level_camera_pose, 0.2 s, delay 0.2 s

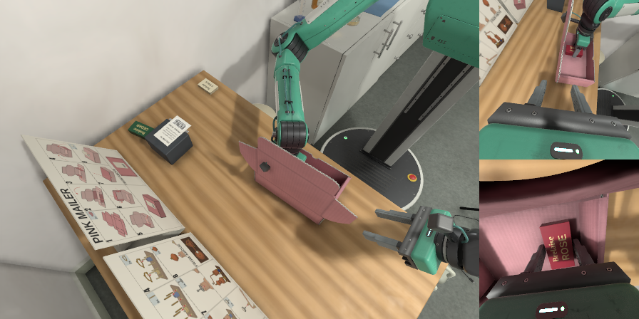R 102 747 379, -2 100 1, -78 -3 62, 57. L 268 555 140, -54 71 46, 63 -2 78, 50. Base. Camera 770, -5 87 49, 100 6 0
R525687345498600501422497562057 L567639285446571546563498578050 B500500500

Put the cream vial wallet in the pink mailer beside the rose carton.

R525671345498600501422498562057
